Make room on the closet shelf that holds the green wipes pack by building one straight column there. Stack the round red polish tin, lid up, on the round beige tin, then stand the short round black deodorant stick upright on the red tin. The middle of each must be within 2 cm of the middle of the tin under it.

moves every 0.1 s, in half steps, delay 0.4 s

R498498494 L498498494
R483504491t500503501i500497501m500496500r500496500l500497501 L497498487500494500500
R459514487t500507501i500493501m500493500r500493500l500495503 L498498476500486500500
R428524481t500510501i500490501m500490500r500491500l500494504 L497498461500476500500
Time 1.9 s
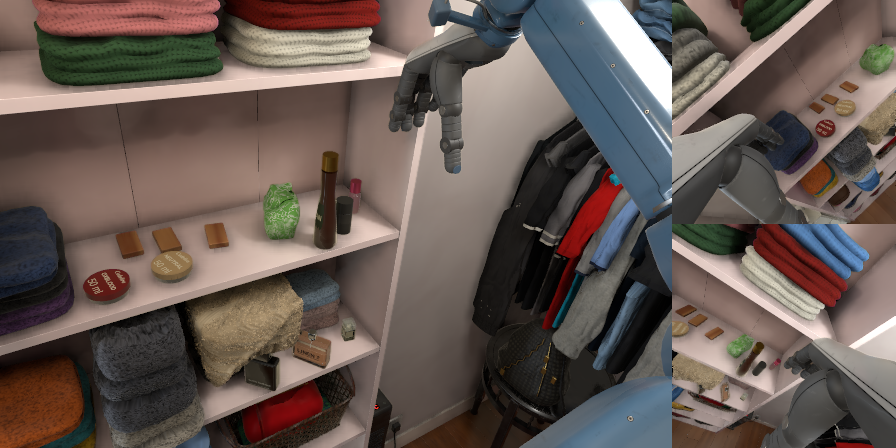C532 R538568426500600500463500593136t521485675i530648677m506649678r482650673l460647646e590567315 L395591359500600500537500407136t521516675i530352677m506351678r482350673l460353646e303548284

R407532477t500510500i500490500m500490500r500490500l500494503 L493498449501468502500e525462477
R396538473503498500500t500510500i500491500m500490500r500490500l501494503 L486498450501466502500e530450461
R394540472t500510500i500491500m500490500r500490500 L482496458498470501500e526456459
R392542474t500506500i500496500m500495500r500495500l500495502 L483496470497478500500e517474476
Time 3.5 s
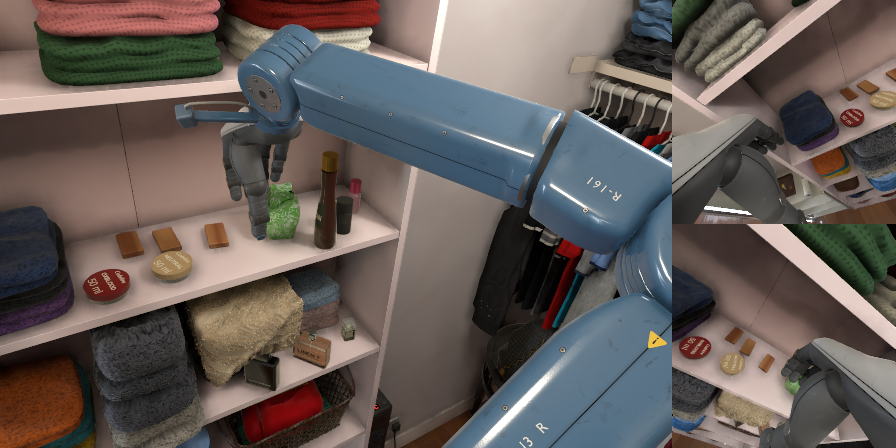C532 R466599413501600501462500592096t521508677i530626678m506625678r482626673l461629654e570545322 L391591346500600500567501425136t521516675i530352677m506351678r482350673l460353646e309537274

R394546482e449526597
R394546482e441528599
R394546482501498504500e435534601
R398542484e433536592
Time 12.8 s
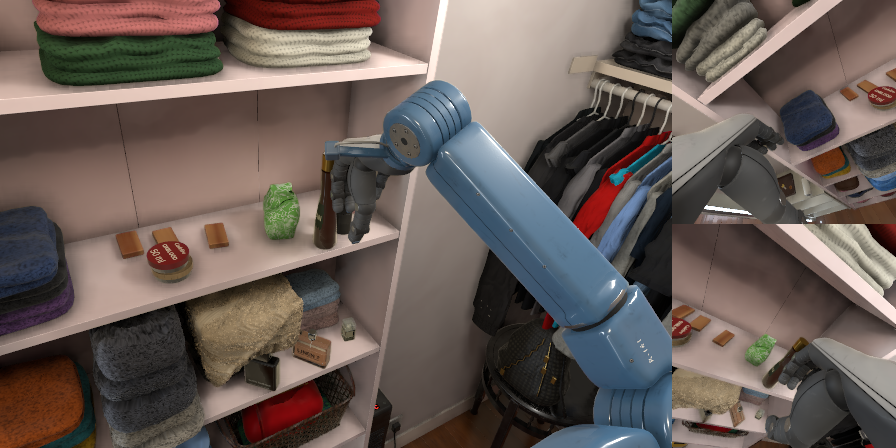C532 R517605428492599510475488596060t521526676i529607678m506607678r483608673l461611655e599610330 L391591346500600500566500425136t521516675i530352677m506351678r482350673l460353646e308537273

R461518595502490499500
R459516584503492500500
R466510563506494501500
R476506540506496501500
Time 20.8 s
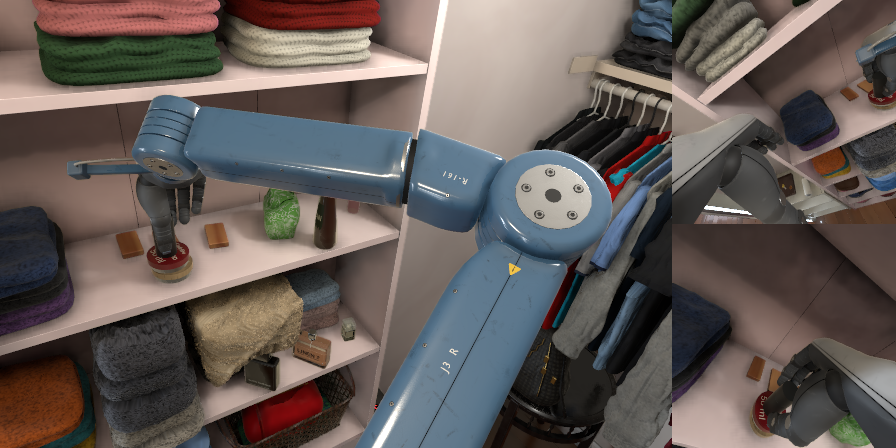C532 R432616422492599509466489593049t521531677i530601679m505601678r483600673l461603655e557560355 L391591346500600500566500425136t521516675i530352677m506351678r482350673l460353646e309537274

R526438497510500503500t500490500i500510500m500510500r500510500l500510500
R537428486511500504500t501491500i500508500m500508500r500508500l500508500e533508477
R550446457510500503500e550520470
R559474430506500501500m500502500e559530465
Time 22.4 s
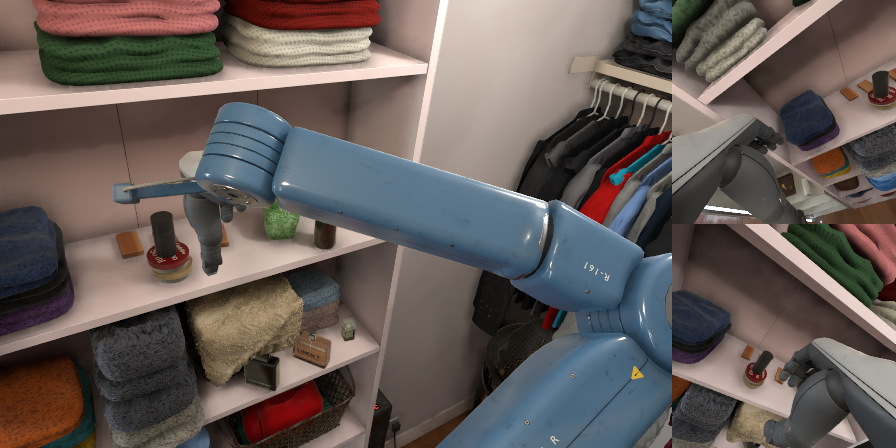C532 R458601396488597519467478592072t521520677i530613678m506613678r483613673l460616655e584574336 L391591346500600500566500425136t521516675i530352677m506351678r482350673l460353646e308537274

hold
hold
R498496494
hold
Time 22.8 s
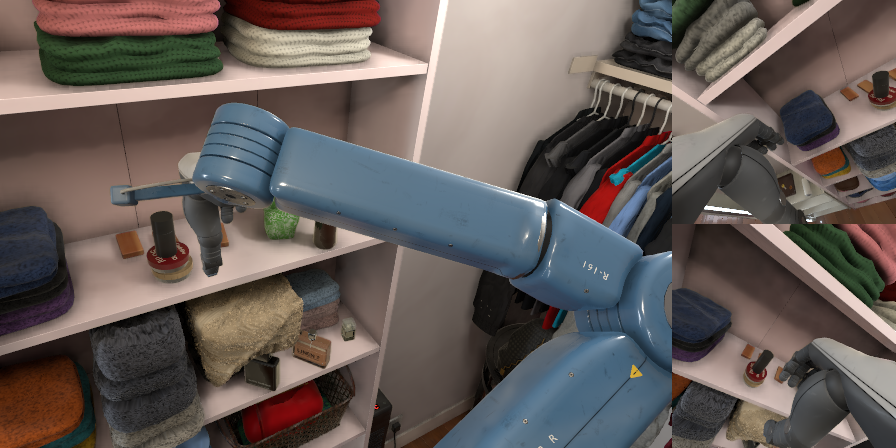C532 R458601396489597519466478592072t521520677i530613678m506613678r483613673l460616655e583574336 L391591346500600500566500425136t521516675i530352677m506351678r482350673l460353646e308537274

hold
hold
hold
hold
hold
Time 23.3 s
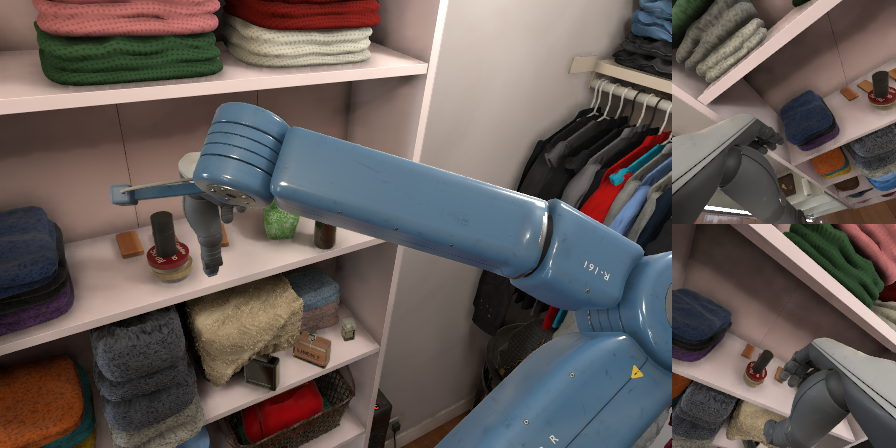C532 R458601396489598519466478592072t521520677i530613678m506613678r483613673l460616655e583574336 L391591346500600500566500425136t521516675i530352677m506351678r482350673l460353646e308537274

hold
hold
hold
hold
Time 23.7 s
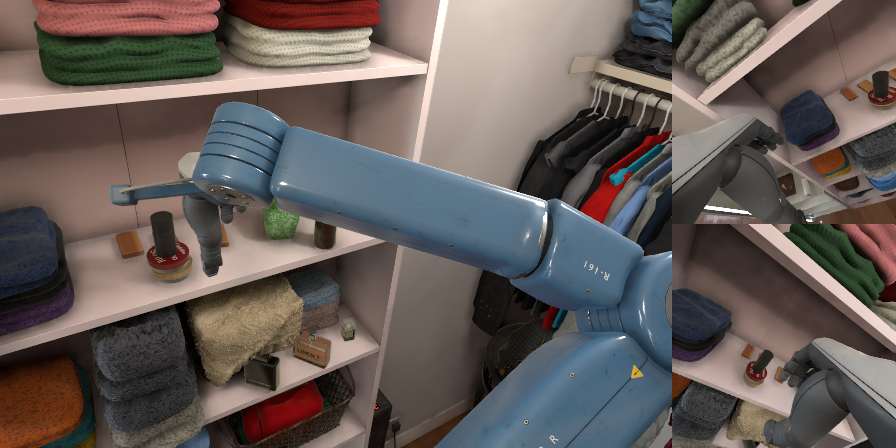C532 R458601396489598519466478592072t521520677i530613678m506613678r483613673l460616655e583574336 L391591346500600500566500425136t521516675i530352677m506351678r482350673l460353646e308537274

hold
hold
hold
hold
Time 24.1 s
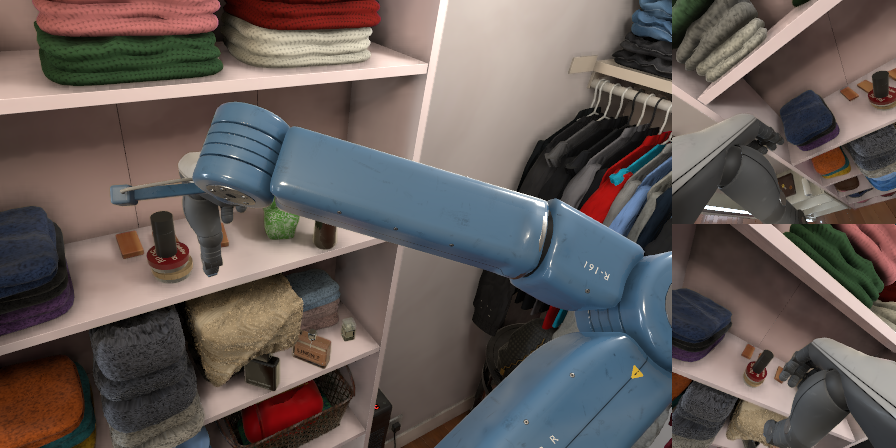C532 R458601396489598519466478592072t521520677i530613678m506613678r483613673l460616655e583574336 L391591346500600500566500425136t521516675i530352677m506351678r482350673l460353646e308537274

done
